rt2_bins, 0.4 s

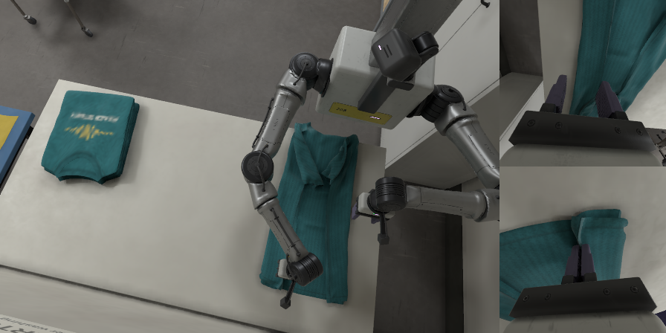R 678 -132 33, 9 -21 -97, 3 -98 21, 3. L 457 56 183, 13 0 -99, 3 -100 0, 50. Base. Camera 733 -280 1138, -33 -5 -94, -25 97 3

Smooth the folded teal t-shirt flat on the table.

0 128 133 134 117 127 128 255 128 128 128 128 128 128 118 128 128 128
